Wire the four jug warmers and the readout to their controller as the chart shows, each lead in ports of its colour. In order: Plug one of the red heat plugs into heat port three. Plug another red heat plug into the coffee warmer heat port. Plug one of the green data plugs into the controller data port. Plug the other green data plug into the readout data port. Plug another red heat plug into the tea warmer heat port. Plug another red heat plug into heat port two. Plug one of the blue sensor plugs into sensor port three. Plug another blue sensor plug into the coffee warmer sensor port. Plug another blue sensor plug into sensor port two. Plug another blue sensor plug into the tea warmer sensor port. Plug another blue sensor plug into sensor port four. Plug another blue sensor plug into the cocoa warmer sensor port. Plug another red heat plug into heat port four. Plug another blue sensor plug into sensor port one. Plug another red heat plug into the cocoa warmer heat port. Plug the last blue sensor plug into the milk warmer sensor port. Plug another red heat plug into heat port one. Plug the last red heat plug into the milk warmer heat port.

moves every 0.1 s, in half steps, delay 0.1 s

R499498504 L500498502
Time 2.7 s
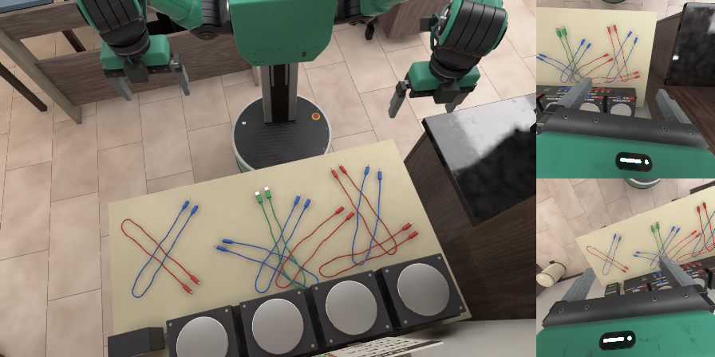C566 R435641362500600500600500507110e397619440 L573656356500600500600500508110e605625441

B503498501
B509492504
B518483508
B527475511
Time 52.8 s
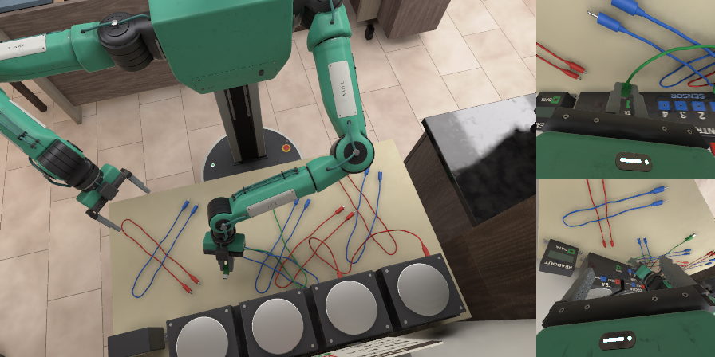C566 R400712323543587474552500586110e305657397 L457761291498587451600500496015e544697355

L509516453498462500500
L510516463500470500500
L506508481
L503500497498496500500
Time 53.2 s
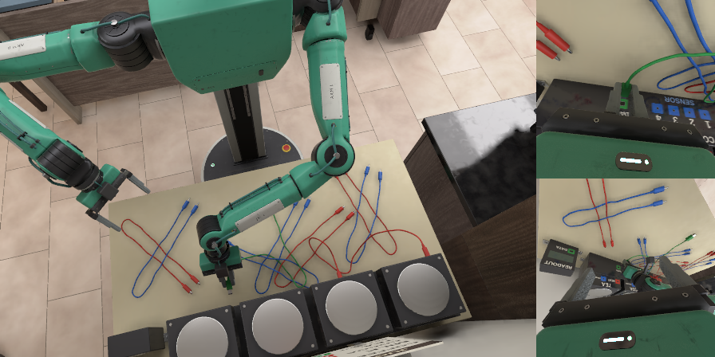C566 R400713323543587474552500586110e305657396 L458765281511587452598499522015e532699354

hold
hold
L507498479500500502500
L511500460498502502500
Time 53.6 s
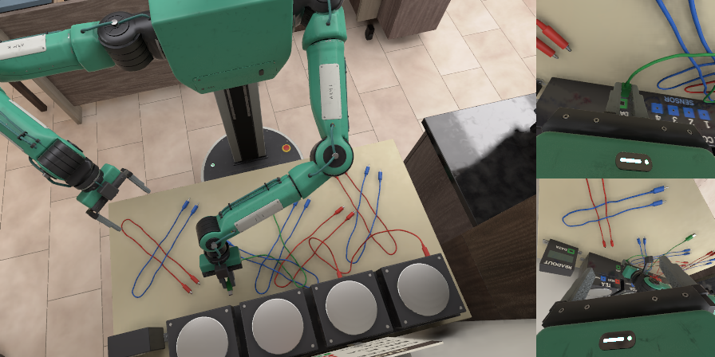C566 R400712323543587474552500586110e305657396 L458765280512586451597500522015e531699354

L511498461
L509498471
L507496479
L505496487
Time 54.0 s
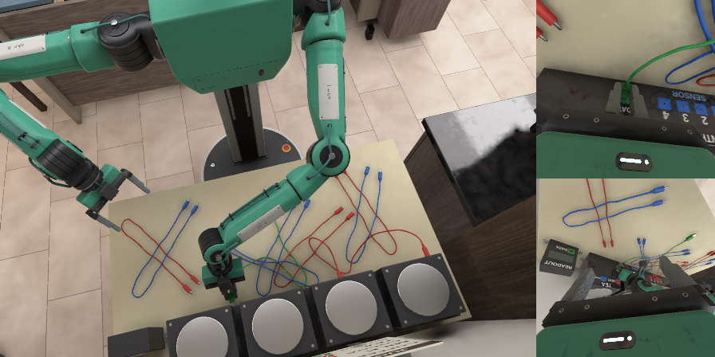C566 R400712323543587474552500586110e305657396 L461765272511586450598500522015e528698353

L502496492
hold
L501496496
hold
hold
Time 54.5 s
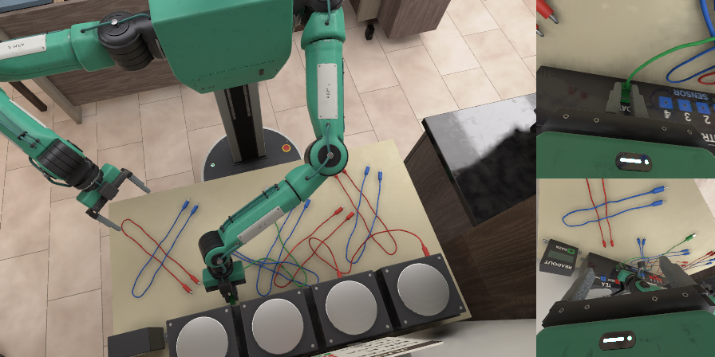C566 R400712323543587474552500586110e305657396 L461765271511586451598500522015e527698353

L502496492
L504496484
L504498482
L504498481e489492495
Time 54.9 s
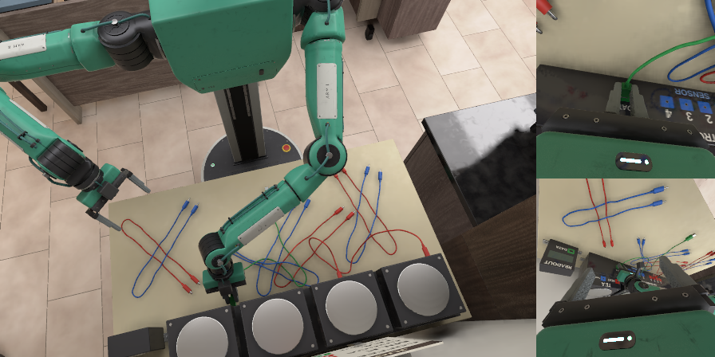C566 R400712323543587474552500586110e305657396 L461765270511587451598500522015e526698353

hold
hold
hold
hold
L503498486
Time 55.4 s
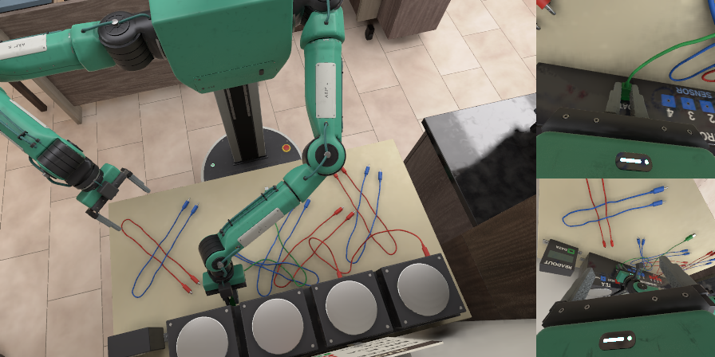C566 R400712323543587474552500586110e305658396 L461765269511587452598500522015e526697353

L504498484
hold
hold
L502498492
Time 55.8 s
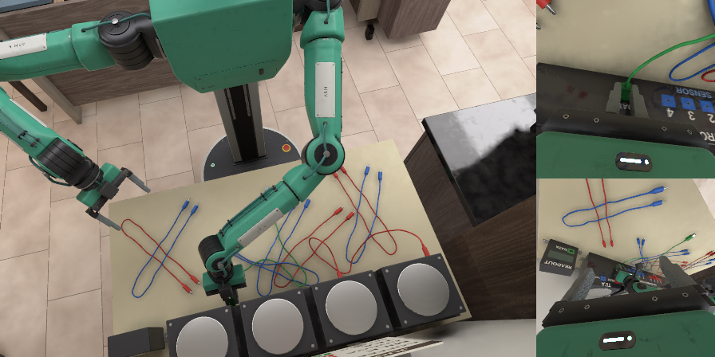C566 R400712323543587474552500586110e305658396 L461765269511587452597500522015e525697353

L502498502
hold
L499496504
hold
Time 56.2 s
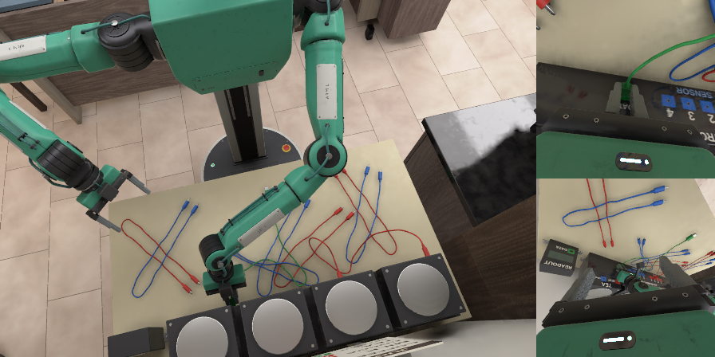C566 R400713322543587474552500586110e305658396 L461765269511586451598500522015e526697353

L500496502
L500496502498500502510
L500496502498500502508
hold
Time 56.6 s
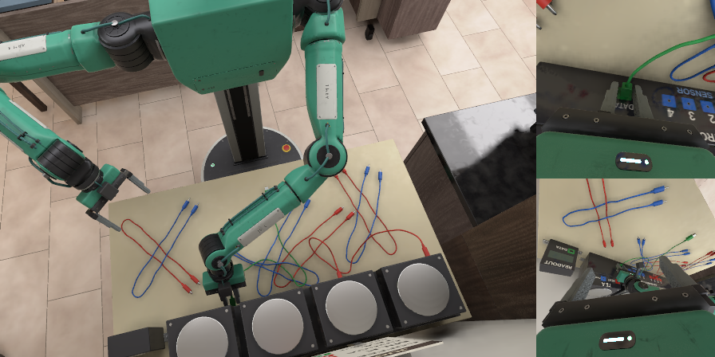C566 R400712323543587474552500586110e305658397 L461765269511586450598501522025e527697353

hold
R505500503500498500460 L503494507
R520508511500486500460 L500476518
R539516517500472500460 L496458534500502500503
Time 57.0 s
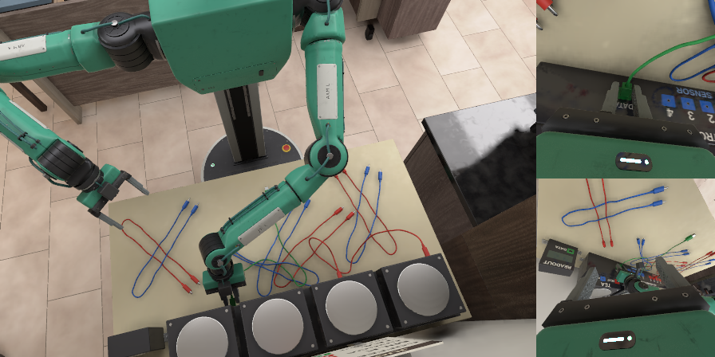C566 R400713323543587475550500587087e305658396 L461764269511586450598501522023e527698353

R558524524500458500460 L490452559500506500500e536484496
R568532526500448500468 L491456582500512500500e548486499
R571534529500446500500 L517462588502516500500
R573534531500446500500 L549464583502516498500
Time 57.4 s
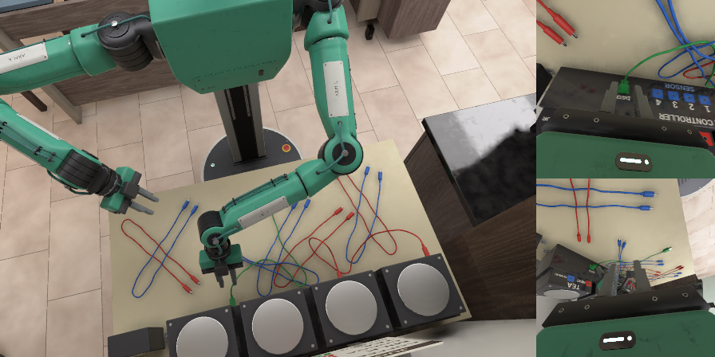C566 R413719327549587490519500598026e308659386 L459755283507586449599501516026e536695352

R575534532500444500500 L572466572500516498500
R573534529500444500500 L582468562500516500500e605482524
R572532527500446500500 L587470559502516500500e606478530
R569532528500448500500e559522413 L587468557502516500500e602476538
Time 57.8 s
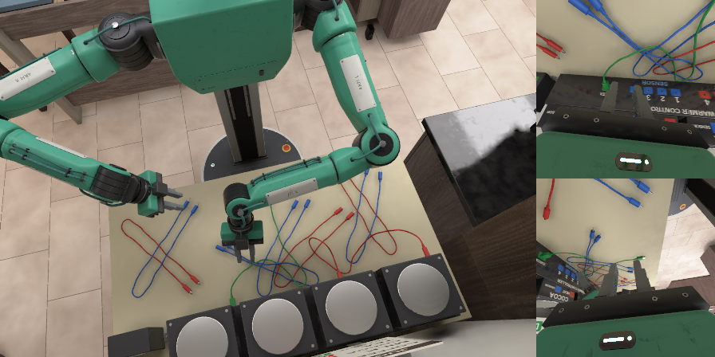C566 R428727333549587511478500597026e316664367 L475748297501586449600501504026e558692357

R567532530498448500500e564522416 L585468558502514500500e600478546
R567532530498448500500e572526418 L587468559502514500500e597474551
R568532528500448500500 L587468559500516498500e596470557
R566530525500450500500 L587468559500516498500e594470565
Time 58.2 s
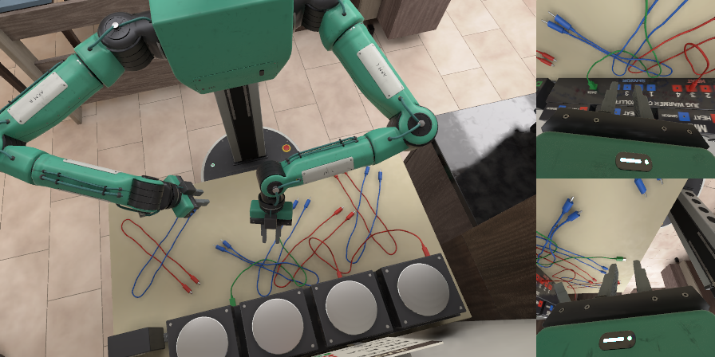C566 R443735339541587529442500581026e330669349 L493741310495586449600501492026e580687366

R564530525500452500500 L587470559502516500500e592466572
R562530526500452500500 L587470559502516500500
R562530526500452500500 L587468559500514500500
R560530526500454500500 L587468559500514500500
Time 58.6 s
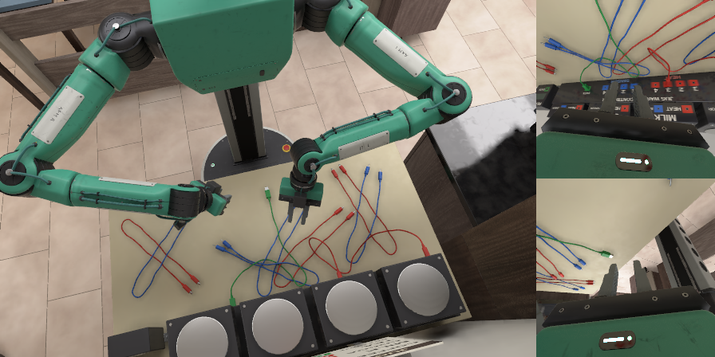C566 R457741344527586542416500555026e349676334 L511734322490586450598500480026e600680382

R560528524498454500500 L587468559500516500500
R558528524498454500500e601520462 L585468558500516500500e565454611
R558528524500454500500e606518467 L586468557502516498500
R558530524500454498500e606522475 L585468558502516498500
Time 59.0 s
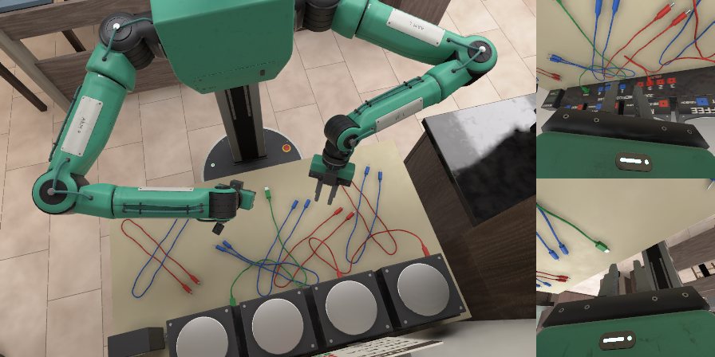C566 R470748349511587549402500522026e370681325 L530727335484586452595501469026e616672405

R558530524500454498500e607522481 L583470558500514500500
R556528523498456500500 L581468558500514500500
R546522521498464500500 L581468558500516500500
R533516516500472500500 L582468556500516500500
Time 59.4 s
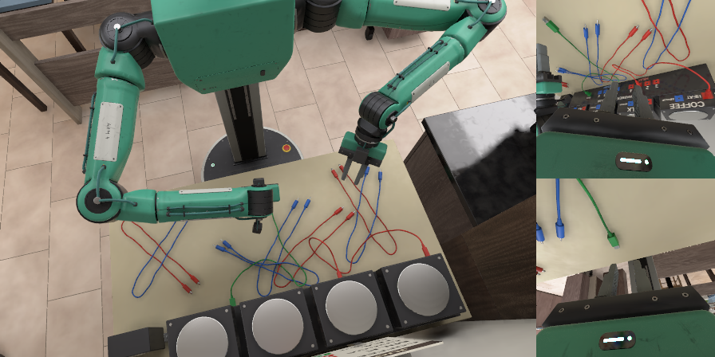C566 R483755354494586550401500488026e393686321 L548721347479586454591501458026e624664434

R517508508500484500500 L581468558500516500500
R503502503 L578468555500516498500
R498500502498500498500 L563474545500512498500
L544480533500508500500
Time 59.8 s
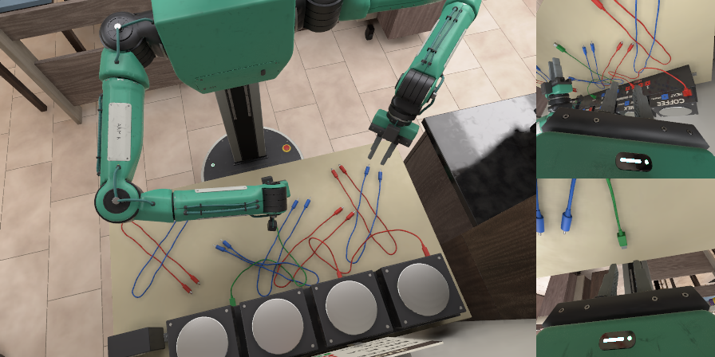C566 R486757355489586549402500479026e402688321 L566714359474586457586500448026e624659462

R498498500 L523490518
L507496506500502498500
hold
hold
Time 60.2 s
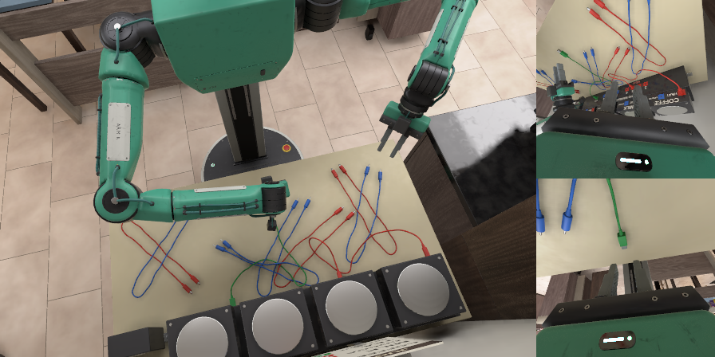C566 R486757355489586549402500479026e402688321 L571713362473586458584500446026e622657471

hold
hold
R496498501
L496498501
hold
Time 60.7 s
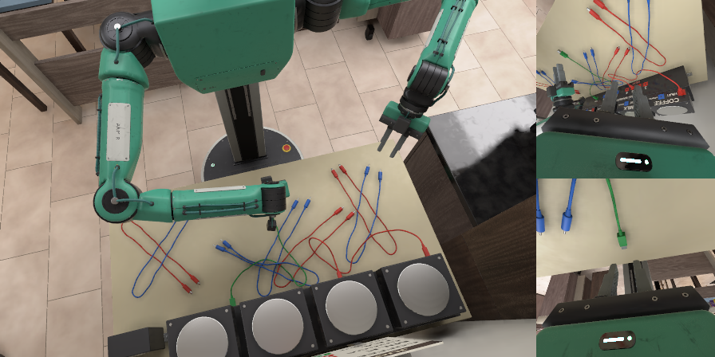C566 R486756355489587549402500479026e402688321 L570713362473586458584500446026e622657471

hold
hold
R500526502
R500554500500502500500
R500566500
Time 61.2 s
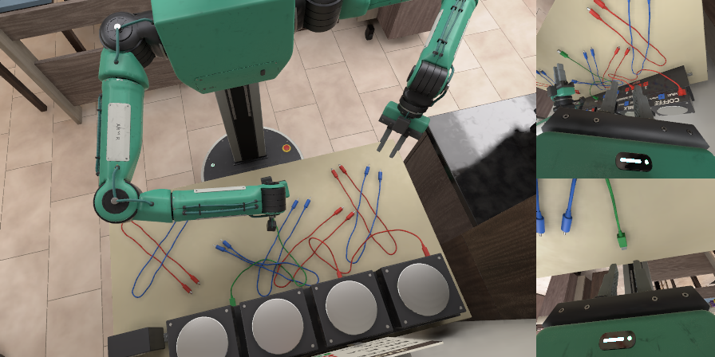C566 R486758355490587549402500479026e402689321 L570713362473586458584500446026e622657470

R500562500e514524509
R498546502498502500500e511516507
R498526502
R498512502
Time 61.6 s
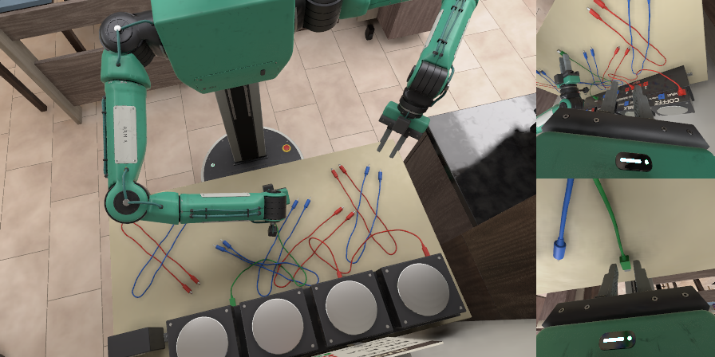C566 R486771355490586549402500480026e404694323 L570713362473586458584500446026e622657470

R498504502500500500500
hold
hold
R500500502
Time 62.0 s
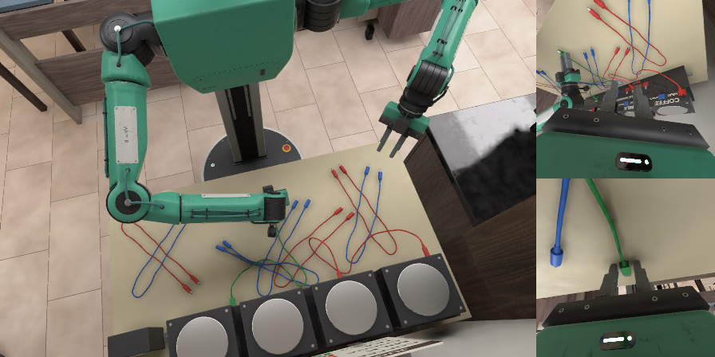C566 R486773355490586549402500480026e404696324 L570713362473586458584500446026e622657470

R498504502
R498504502500500500503
hold
hold
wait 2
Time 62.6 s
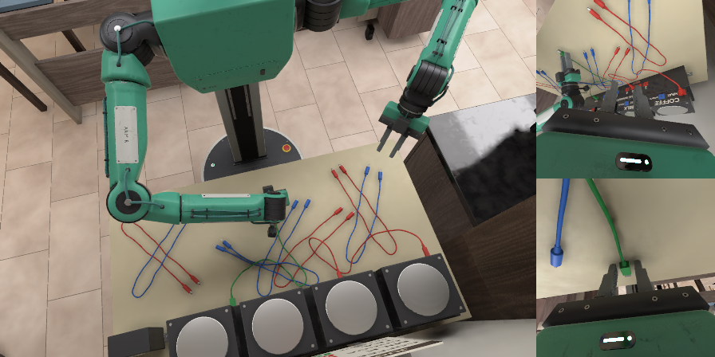C566 R486773355490586549402500480029e404696324 L570713362473586458584500446026e622657470

hold
R498504502498500500471
hold
hold
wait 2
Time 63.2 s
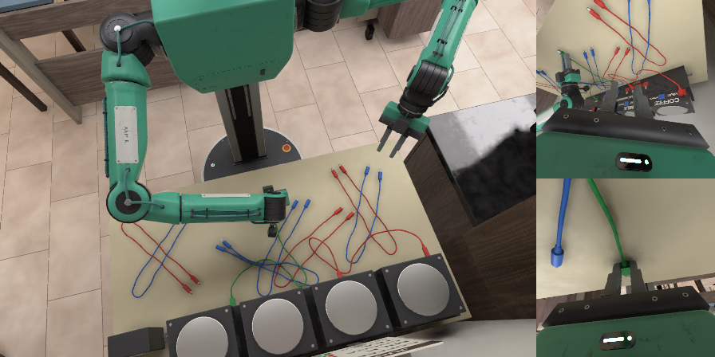C566 R486773355490587549402500480015e404696324 L570713362473586458584500446026e622657470

hold
R497478493500502500500
R497454485500508500500
R486440478500528500500 L498496502
R471444475500546500500
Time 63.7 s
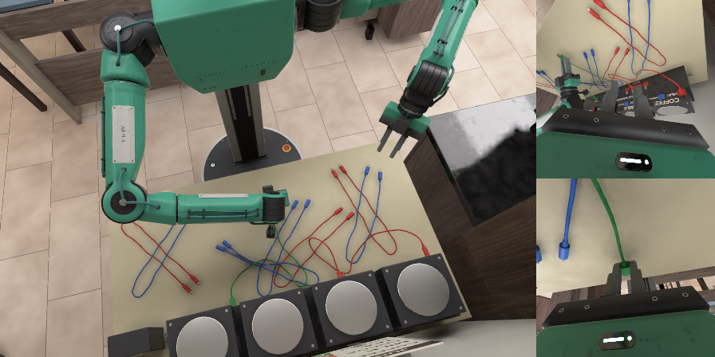C566 R486767353492587549401500485015e402693323 L570713362473586458584500446026e622657470

R459456464500556500500e405474501
R450470458500558500500e404478509
R447472455502558500500e400480516
R449468453500558498500e402480523
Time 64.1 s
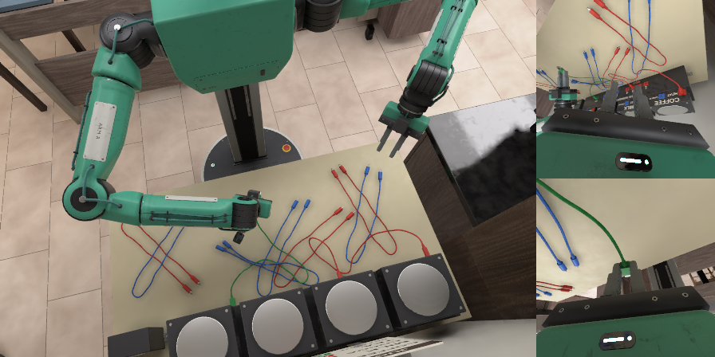C566 R477759344513587548404500527015e383688323 L570712362473586458584500446026e622657470

R449466453500558500500e406476526
R447464455500556500500e411472529
R447464453500556500500
R447466453500558500500
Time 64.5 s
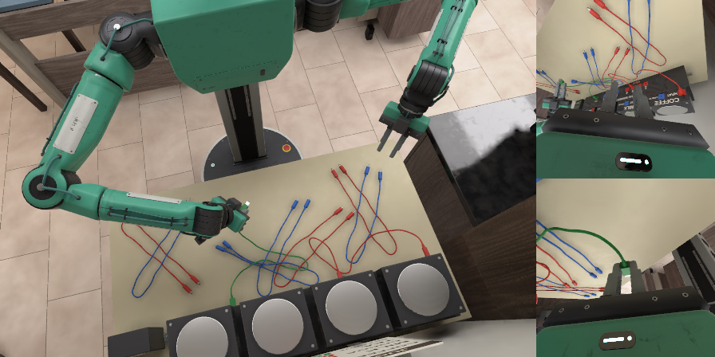C566 R466751334532587538424500565015e362683329 L570713362473586458584500446026e622657470

R447472455500558500500
R447474455500558500500
R449480453500558500500
R449488453500556500500e446478537
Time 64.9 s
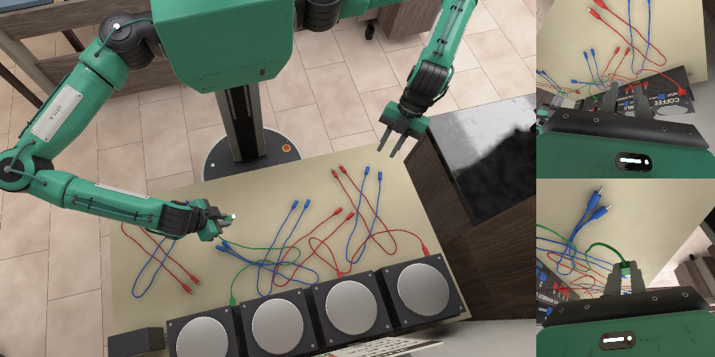C566 R455745323545587521459500591015e345678337 L570713362473586458584500446026e622657470

R447496453500556500500
R445502453500558500500
R447512455500558500500
R447518453498558502500
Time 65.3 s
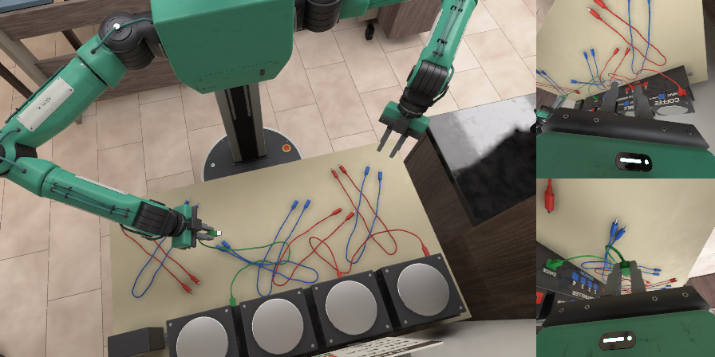C566 R444745313550587500501499600015e334674346 L570713362473586458584500446026e622657470

R447522453498558502500
R447526453500558500500
R447528453500560500500
R445530453500560500500
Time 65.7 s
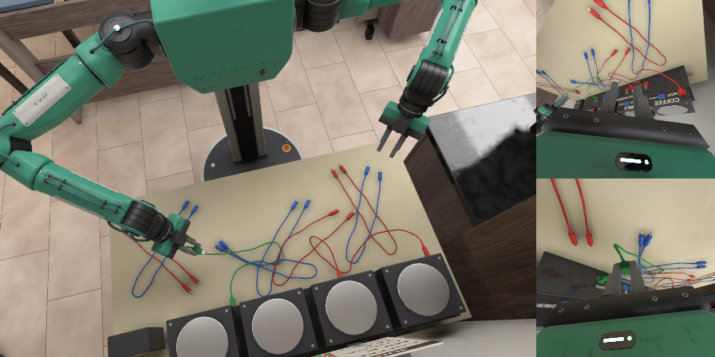C566 R433751302545587479543500590015e329675352 L570713362473586458584500446026e622657470

R447528455500558500500e498512508
R447528453500558502500e502512502
R454526450500558502500e507516495
R461524446498556500500
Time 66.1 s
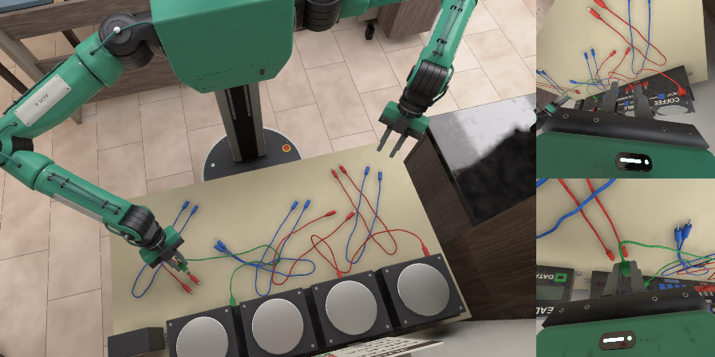C566 R422757292531587462577500564015e327678355 L570712362473586458584500446026e622657470

R474526436498552500500
R487526431500548500500
R500524438500538502500
R505518452500528502500
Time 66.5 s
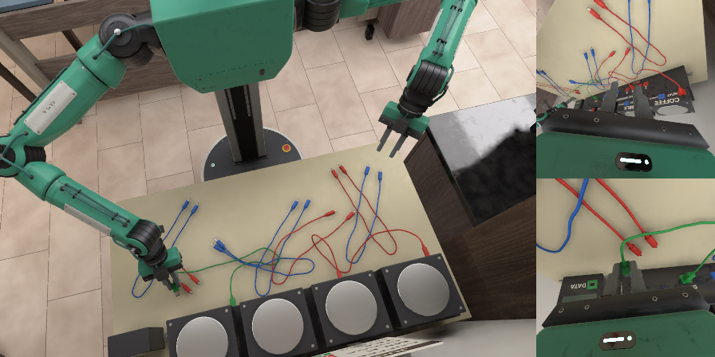C566 R417763278516587453595500531015e333684350 L570713362473586458584500446026e622657470

R504510474
R501502494498504500500
R500498502
hold
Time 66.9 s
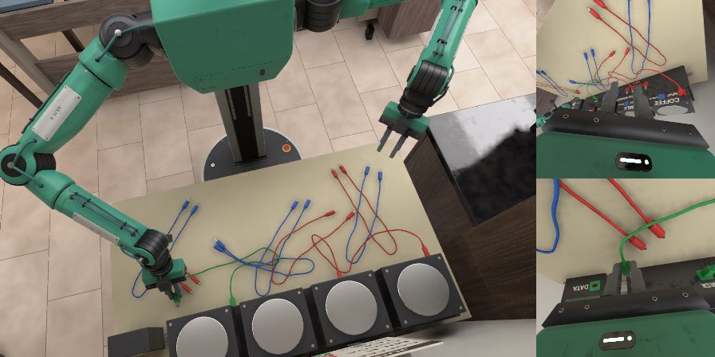C566 R418765273511587451598500522015e338687347 L570713362473586458584500446026e622657470

hold
hold
hold
R502498500
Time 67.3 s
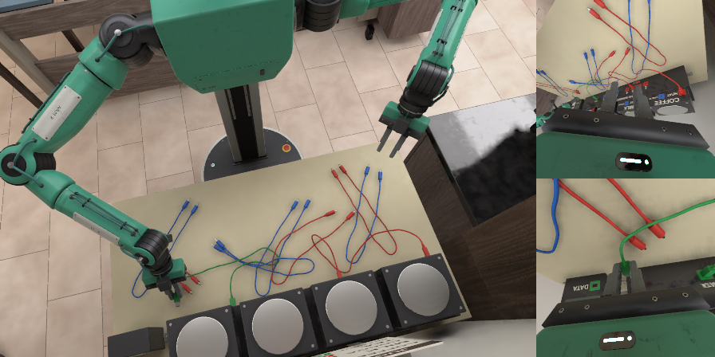C566 R418765272511586451598500522015e338687347 L570713362473586458584500446026e622657470

hold
hold
hold
R479500493
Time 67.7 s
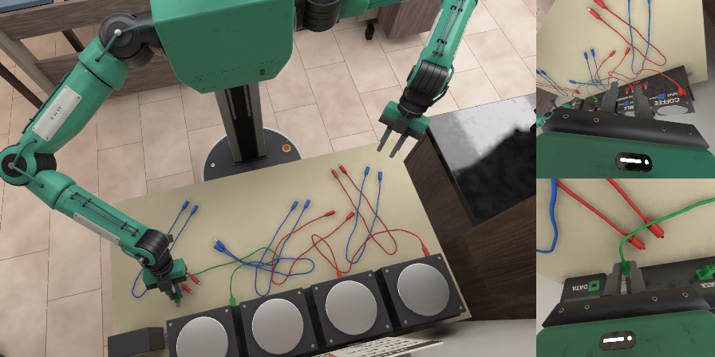C566 R419765272511586451597500522015e338687346 L570713362473586458584500446026e622657470

R458502486498500500500
R445502481496500499500e478486515
R443502481494500499500e478484515
R443502481494500499500
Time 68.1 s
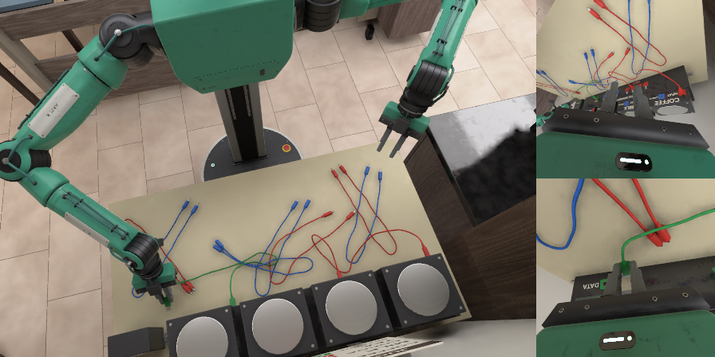C566 R410766269511586449598500522015e335686349 L570713362473586458584500446026e622657470

R443504481496502499500
R454502477496500499500
R465500474496500499500
R485500474
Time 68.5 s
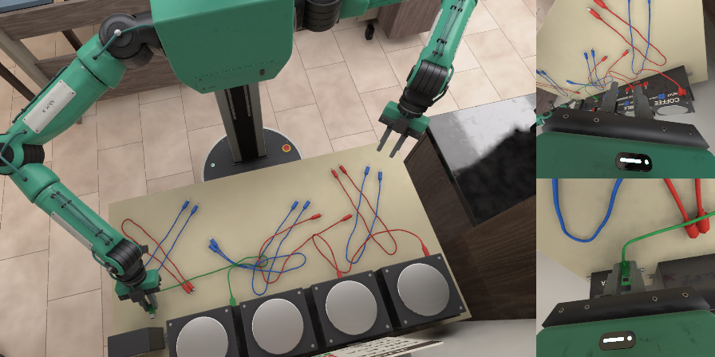C566 R399767264512584447598500522015e331684352 L570712362473586458584500446026e622657470

R500500475
R505498477
R504496481
R504498482
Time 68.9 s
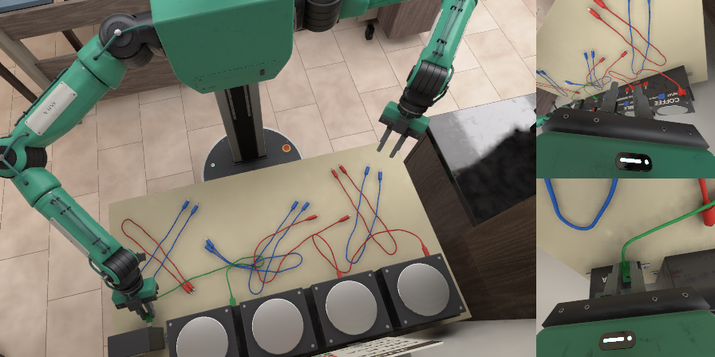C566 R399767258512584446598500522015e333684350 L570713362473586458584500446026e622657470

R503498486
R500496490
hold
hold
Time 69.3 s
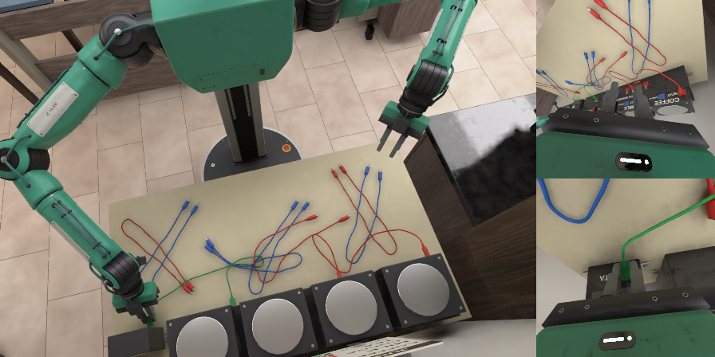C566 R400767256512584447598500522015e335685349 L570712362473586458584500446026e622657470

hold
hold
R500498492
R501498486
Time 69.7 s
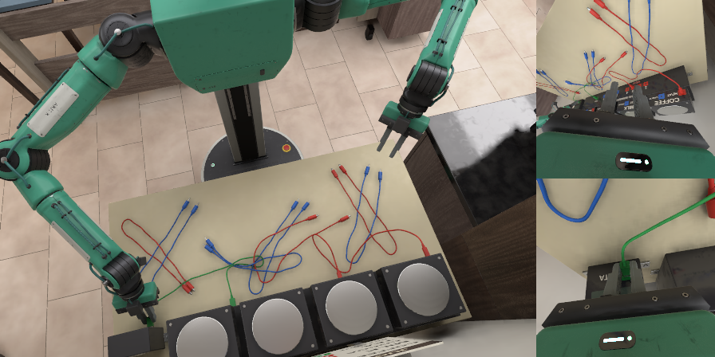C566 R400767256512584447598500522015e335685348 L570713362473586458584500446026e622657470

R502500482
R501500478
R501500478 L498500498502500500500
hold
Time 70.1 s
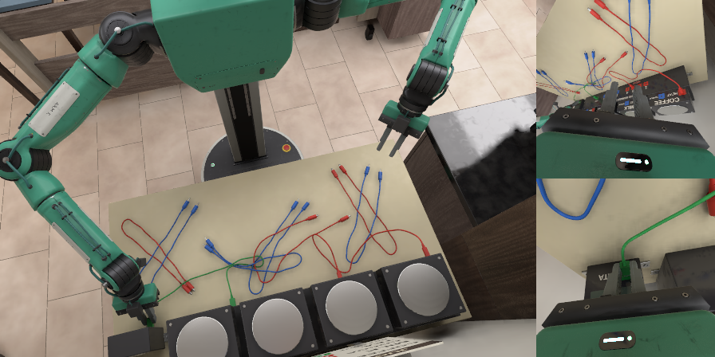C566 R400767255512585448598500522015e336685347 L570712363473586458584500446026e622657470

hold
hold
R497498495
R495498503
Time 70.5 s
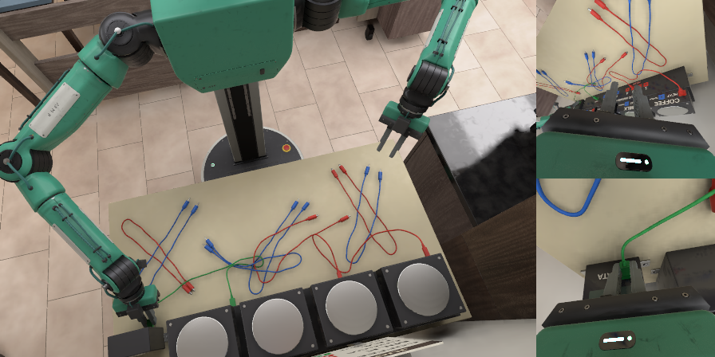C566 R400767254512584448598500522015e337685347 L570713362473587458584501446026e622657469

R497498505
hold
hold
R497498503500500500510
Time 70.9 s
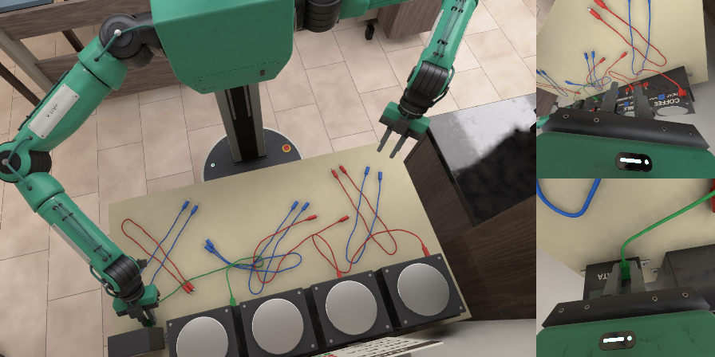C566 R400767254512584447598500522015e336685348 L570713362473587458584501446026e622657470

R497498503500500500508
hold
R500498502
R499496504
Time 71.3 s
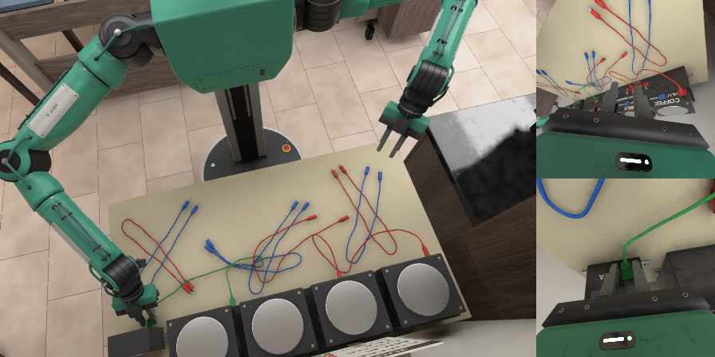C566 R400767255512584447598500522023e336685348 L570712362473587458584501446026e622657470

R497480514e491486504
R494464527500498500500e478476514
R488458551506492501500e468470523
R488462571514484503490e462466530
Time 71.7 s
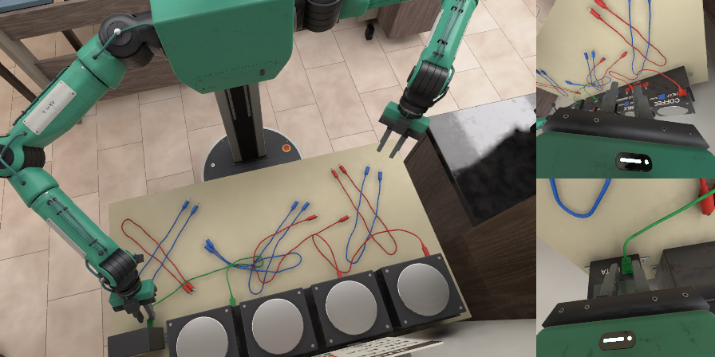C566 R399762259513584447597500523023e333682350 L570713362473587458584501446026e622657470

R498470582519476506500e469468526
R513480585521472507500e479476518
R534492577521474507500e496486501
R548500568521476509500
